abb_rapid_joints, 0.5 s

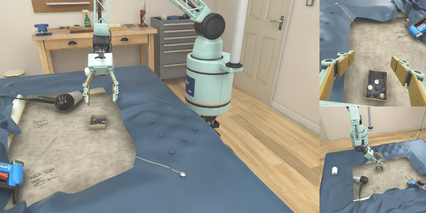R joints 5 48 126 92 50 9, 691 206 899, 16 75 -64, 98 -21 -1, 110. Torso joints 149. Base. Camera 765 1291 1375, -29 -85 -44, -95 32 -1
MoveAbsJ [4.6,48.2,125.6,92.1,49.9,8.5], vmax, fine, tool0;
g_MoveTo 109.9;
Set_torso [149.0];
Set_base [0.0,0.0,0.0];

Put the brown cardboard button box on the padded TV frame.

MoveAbsJ [8.8,54.6,121.4,90.1,48.9,5.4], vmax, fine, tool0;
Set_base [-0.1,0.2,0.0];
